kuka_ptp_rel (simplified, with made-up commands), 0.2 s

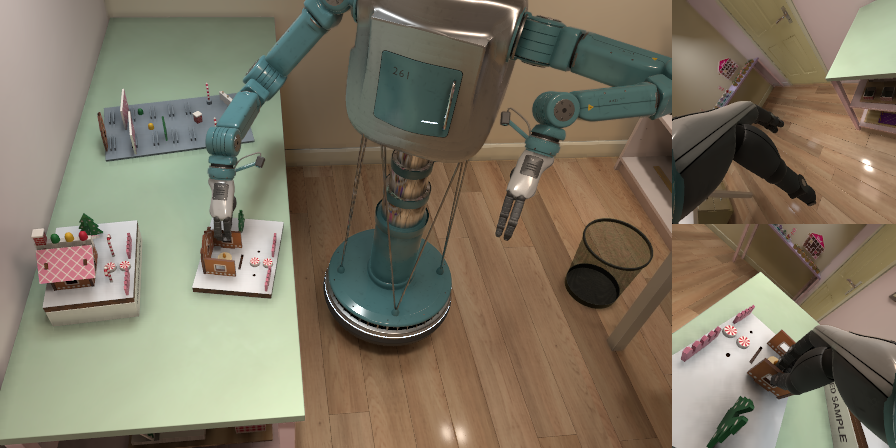R joints 21 34 -16 87 42 -56 -9, 528 -314 75, 4 2 -100, 95 32 4, 1, tips 15 39 125, 20 54 126, 4 55 125. L joints 118 78 -114 137 60 -68 66, 412 294 313, 0 0 -100, -100 0 0, 96, tips 15 12 123, 21 -106 124, 4 -106 125. Torso joints 379. Base. Camera 1337 255 1162, -64 -23 -73, -39 92 6

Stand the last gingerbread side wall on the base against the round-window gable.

R: PTP_REL {A1 0.19, A2 -0.30, A3 -0.40, A4 -0.41, A5 -0.91, A6 0.03, A7 0.12}
R: GRIP(0.1)
R: SET_thumb({thumb_x 2.0, thumb_y 14.9, thumb_z -9.0})
R: SET_index({index_x -0.5, index_y -9.1, index_z -5.6})
R: SET_middle({middle_x -0.5, middle_y -5.8, middle_z -3.4})
L: PTP_REL {A1 -0.01, A2 -0.05, A3 0.00, A4 -0.04, A5 0.00, A6 0.01, A7 0.02}
